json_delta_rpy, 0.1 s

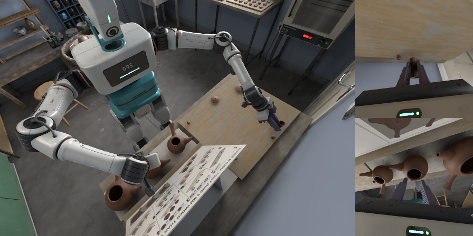R 465 -156 160, -40 13 -91, -31 -95 0, 45. L 703 489 61, 63 32 -71, -45 89 0, 21. Base. Camera 758 -133 836, -48 27 -84, 60 80 -9

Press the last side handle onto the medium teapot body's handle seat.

{"left": {"grip": 0.00}}
